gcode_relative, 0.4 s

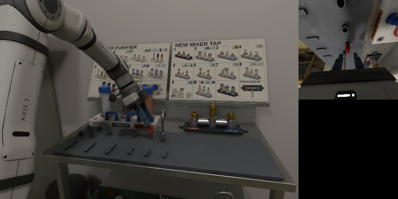R 560 -95 79, 3 -50 -87, 100 6 0, 33. Camera -92 -338 343, 91 33 -25, 33 -94 -4

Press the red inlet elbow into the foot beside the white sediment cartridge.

G91 G1 X-0.3 Y-0.2 Z-19.0
